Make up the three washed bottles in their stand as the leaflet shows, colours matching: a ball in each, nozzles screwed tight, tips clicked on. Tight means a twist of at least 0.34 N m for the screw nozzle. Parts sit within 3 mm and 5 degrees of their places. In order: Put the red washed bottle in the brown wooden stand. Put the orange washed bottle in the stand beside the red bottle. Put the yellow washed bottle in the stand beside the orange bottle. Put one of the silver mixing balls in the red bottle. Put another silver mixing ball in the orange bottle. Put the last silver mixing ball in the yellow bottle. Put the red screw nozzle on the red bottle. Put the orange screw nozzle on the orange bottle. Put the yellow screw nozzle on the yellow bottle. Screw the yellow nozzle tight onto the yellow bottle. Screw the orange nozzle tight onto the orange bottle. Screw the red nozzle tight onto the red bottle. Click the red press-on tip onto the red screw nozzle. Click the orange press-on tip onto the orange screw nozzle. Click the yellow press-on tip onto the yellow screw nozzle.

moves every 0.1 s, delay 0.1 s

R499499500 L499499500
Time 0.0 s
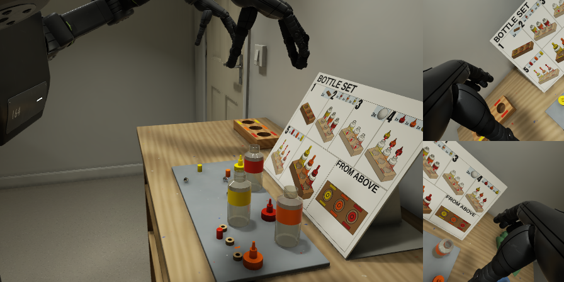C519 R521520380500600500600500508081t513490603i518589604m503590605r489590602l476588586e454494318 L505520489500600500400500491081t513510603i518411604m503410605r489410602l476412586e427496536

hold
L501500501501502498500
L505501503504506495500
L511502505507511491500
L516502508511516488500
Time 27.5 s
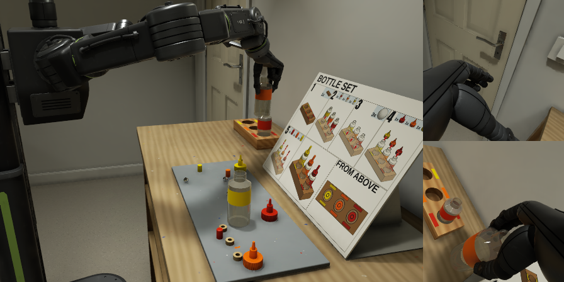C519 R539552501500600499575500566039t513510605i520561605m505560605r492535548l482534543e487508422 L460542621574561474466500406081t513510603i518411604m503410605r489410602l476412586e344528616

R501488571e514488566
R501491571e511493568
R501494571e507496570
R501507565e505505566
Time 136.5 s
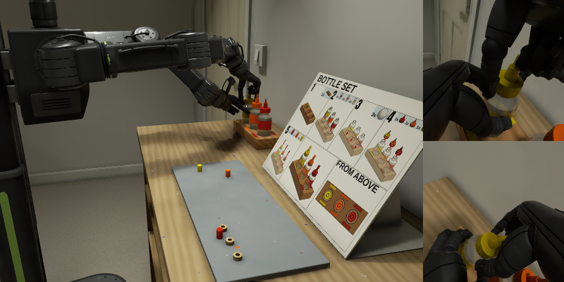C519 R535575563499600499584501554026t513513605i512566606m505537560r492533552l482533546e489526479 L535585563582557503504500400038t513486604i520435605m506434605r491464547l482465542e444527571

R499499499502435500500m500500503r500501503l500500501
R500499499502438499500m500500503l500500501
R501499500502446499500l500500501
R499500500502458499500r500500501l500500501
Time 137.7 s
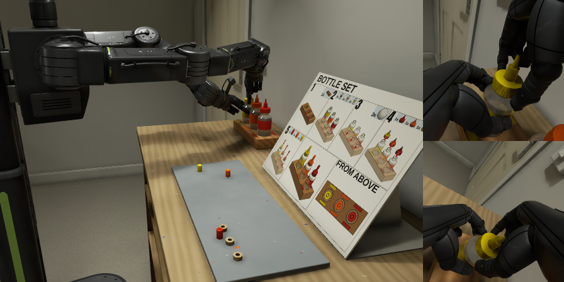C519 R535575563500600500507500600026t512513605i512566606m505537563r492534555l482533550e487533484 L535585563582557503504500400038t513486604i520435605m506434605r491464547l482465542e444527571

hold
hold
Rt500505500i500494500
hold
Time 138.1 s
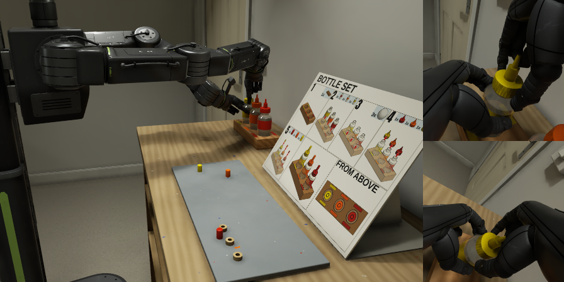C519 R535575563500600500507500600025t513513605i512565606m505537562r492534555l482533550e487533484 L535585563582557503504500400038t513486604i520435605m506434605r491464547l482465542e444527571

R498499499500501500500t500505500i500494500
R498499499500503500500t500505500i500498500
R499499499500515499500t500504500
R499499499500528499500t500505500e511494477
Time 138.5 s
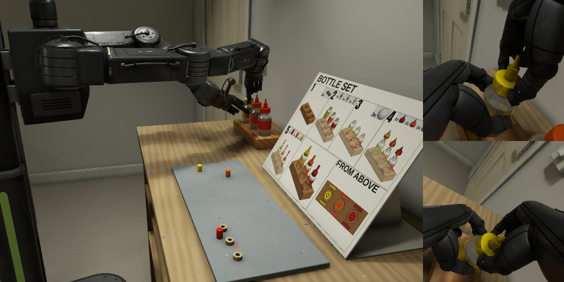C519 R536575563500600499516501599018t512519605i512562606m505537562r492534555l482533550e488533482 L535585563582557503504499400038t513486604i520435605m506434605r491464547l482465542e444526571

R498499499500544500500t501504499i501493499
R497500499501555500500t502512497i502484496m500500498r500500498l500500499
R498500500501561500500t503520494i503476493m500500497l500500498
R499500501501564500500t503521493i503475492r500500497
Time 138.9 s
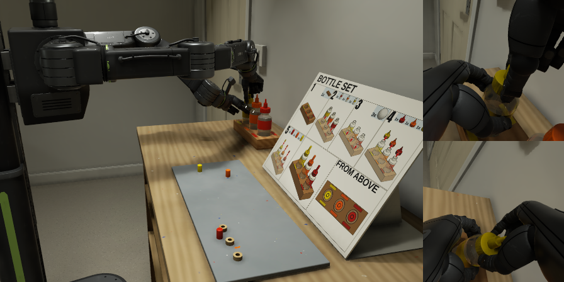C519 R535575562499600499563501578015t512521604i513560605m505537561r492534554l482533549e491528476 L535585563582557503504500400038t513486604i520435605m506434605r491464547l482465542e444526571

R499500501501565499500t503521493m500500497l500500498e485485532
R500499501501565499500r499500498l500500498
R499499500500559499500m500500497r499500498
R499499499499550499500t503522493r500500498l501501498
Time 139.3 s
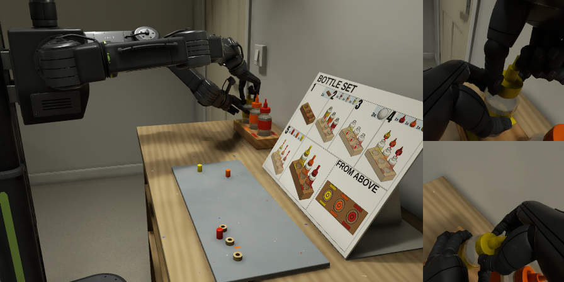C519 R536575563499600501599501510015t512520604i512559605m505537557r491534551l482533546e485524487 L535585563582557503504499400038t513486604i520435605m506434605r491464547l482465542e444527571

R498499499499533499500
Ri504478493m500500498r500500498l500500498
hold
Rt502517496i502484496m500500498r500500498l500500498
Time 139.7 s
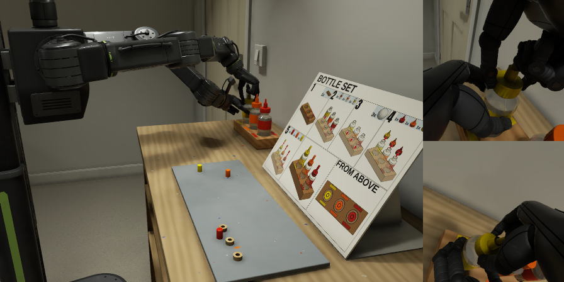C519 R536575563500600500599500489015t512520604i513559605m505537555r492534549l482534544e480525495 L535585563582557503504499400038t513486604i520435605m506434605r491464547l482465542e444527571

R499499499500501500500t502511498i501490498m500500498r500501498l500501499
hold
Rm500501498
Rm500501499r500501499
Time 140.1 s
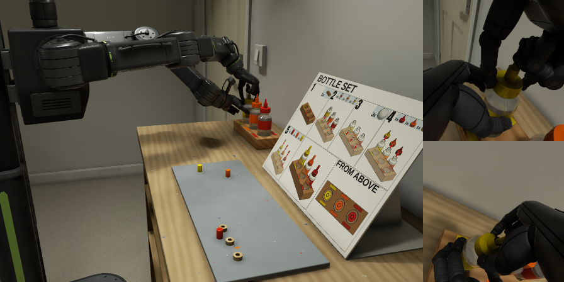C519 R536575563500600500599500488016t512519605i513559606m505537553r492535548l482535543e480525496 L535585563582557503504499400038t513486604i520435605m506434605r491464547l482465542e444527571

hold
Rt501506499i500494499
R499500499500499500500t500499500i500499500m500499500r500499500
R499500499500498500500i500501500
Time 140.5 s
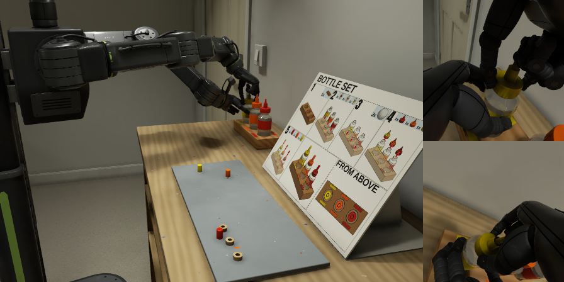C519 R536575563500600500599500488018t512519605i513560606m505538553r492535547l482535543e480525496 L535585563582557503504499400038t513486604i520435605m506434605r491464547l482465542e444527571

R499500499500497500500t500499500i500502500
R499499499500490500500t500498500i500502500
R499499499500479500500t500497500i500503500
R499499499500464500500t500495500i500504500m500500504r500500503l500500502e520494466 Lt504460483
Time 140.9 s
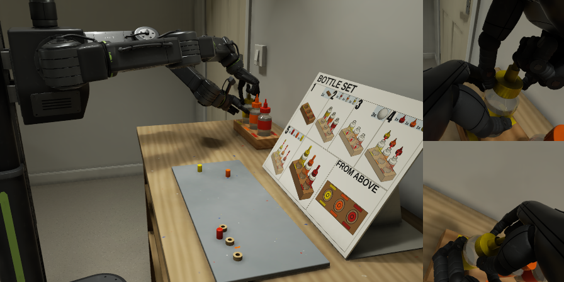C519 R536575563500600500600500499021t512516605i513563606m505537552r492535547l482535543e482525492 L535585563582557503504499400038t513486604i520435605m506434605r491464547l482465542e444527571

R499499499500451500500m500500505r500499503l500499503
R498499498500442500500m500500505r500499506l501498503
R498499498501437500500m500500504l500499504
R498499499501436500500m500500503
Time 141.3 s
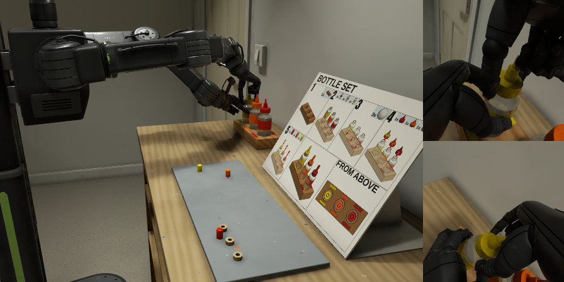C519 R535575563499600499583501556026t512512605i513566606m505537558r492533553l482533547e489525479 L535585563582557503504499400038t513486604i520435605m506434605r491464547l482465542e444527571

R499499499502435500500m500500504r500500502
R500499500502439500500t501501500m500500505l500500501
R500500500502446500500t500501500m500501505l501500501
R499500500502459500500m500501505r500500501l501500501
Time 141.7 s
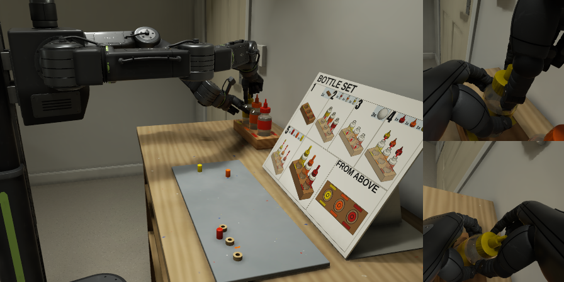C519 R536574562500600499528501596026t513513605i513566606m505537563r492533555l482533549e490532478 L535585563582557503504500400038t514486604i520435605m506434605r491464547l482465542e444527571

R497501500
R497500500501489500500m500500501
hold
hold
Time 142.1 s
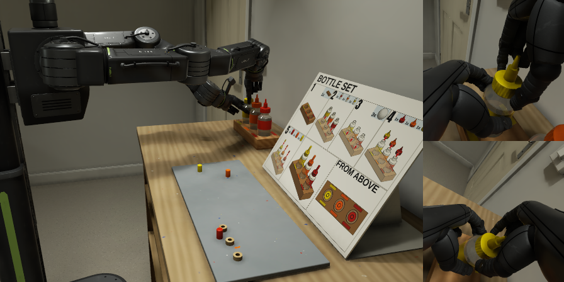C519 R535575563499600501507500600026t512513605i513566606m505537565r492533555l482533550e487533483 L535585563582557503504500400038t514486604i520435605m506434605r491464547l482465542e444527571

Rm500500499
hold
Rm499500499
R498500499m499500499
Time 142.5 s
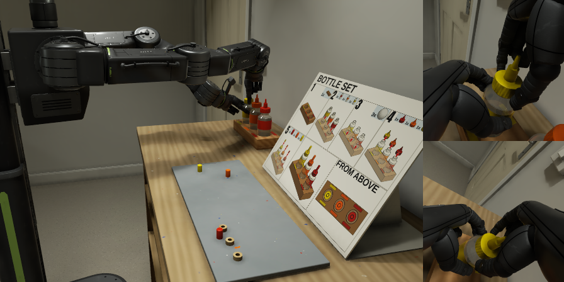C519 R535575563499600500507500600026t512513605i513566606m505537564r492533555l482533550e487533484 L535585563582557503504500400038t513486604i520435605m506434605r491464547l482465542e444527571

hold
Rm500499499
Rm500499499
Rt500505500i499494500m501500499
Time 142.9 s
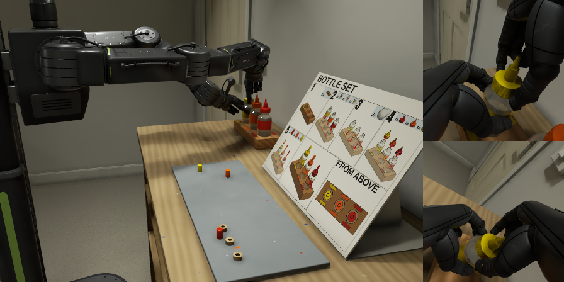C519 R535575563499600500507500600026t512513605i513566606m505537563r492533555l482533550e487533484 L535585563582557503504500400038t513486604i520435605m506434605r491464547l482465542e444527571

hold
R498499499500501499500t500505500i500493500
Rt500505500i500494500
R498499499500508500500t500505499i500497499
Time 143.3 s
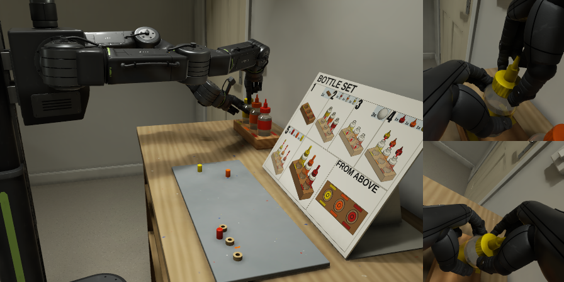C519 R535575563500600500507500600018t512518605i512561606m505537562r492533555l482533550e487533483 L535585563582557503504500400038t513486604i520435605m506434605r491464547l482465542e444527571

R499499499500521500500t500508498i501489497e508495482
R499499499500537500500t501514496i502482495m500500497r500500498l500500498
R498499499500550500500t502517495i503480494
R498500499500558500500t503519495i503479494r500500497
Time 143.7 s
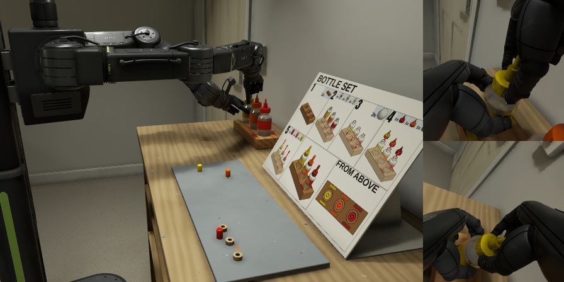C519 R536575563500600499541501591016t512519604i512559605m506537560r492533554l482533548e490530476 L535585563582557503504500400038t513486604i520435605m506434605r491464547l482465542e444526571

R498499499501563500500t503521494i504477492m500500497l500500498
R499499500501565499500t503521494i503476492r500500498e489482525
R500499500500566499500i503476492m500500497r500500498l501500498
R500499500500562498500m500500497r500500498l501501498
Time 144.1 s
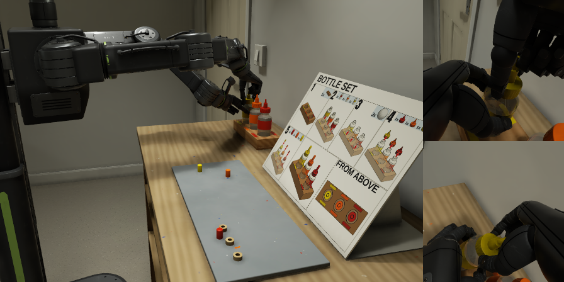C519 R535575563498600500591501542016t512520604i512559605m506537558r492533551l482533546e488524481 L535585563582557503504500400038t513486604i520435605m506434605r491464547l482465542e444526571

R500499499499555498500
R498499499499541499500t503522493m500500498r500500498l500500498
R497499499499525499500
Rm500500498r499501498l499500499
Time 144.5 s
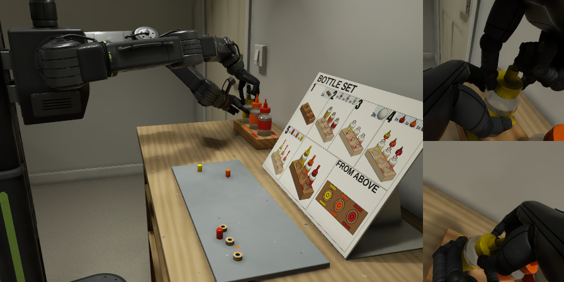C519 R536575563499600501600501492016t513519604i512558605m506537555r492533549l483534544e481525494 L535585563582557503504499400038t513486604i520435605m506434605r491464547l482465542e444527571

R498499498t502519495i503480494m500500498
Rt502516496i503483495m500500498l500501499
Rr500501499
Rt501512497i502487497
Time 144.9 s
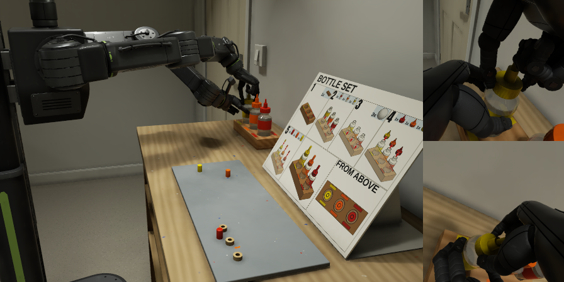C519 R536575563500600500599500488016t513519604i513558606m506538553r492534548l482535543e480525495 L535585563582557503504499400038t513486604i520435605m506434605r491464547l482465542e444526571

R499499499500499500500t500504499i500495499
R499499499500498500500t500499500i499500500m500500501r500499501l500499501
Rt500499500i500501500
R499499499500496500500t500498500i500501500
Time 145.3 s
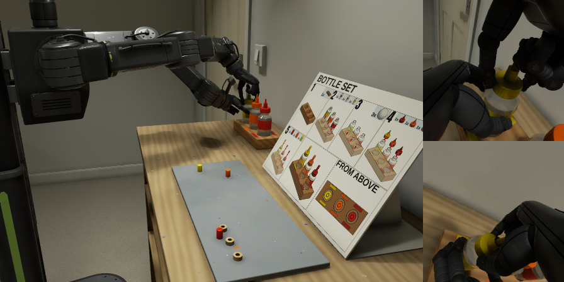C519 R536575563500600500599500490019t513517604i512560606m506538554r492534548l482534544e480525495 L535585563582557503504499400038t513486604i520435605m506434605r491464547l482465542e444527571

R499499499500485500500t500498500i500502500
R499499499500471500500t500495500i500505500m500500501r500500501l500500501
R498499499500456500500i500505499m500499504r500500503l500500503
R498499499500446500500t500497500m500500505r500499503
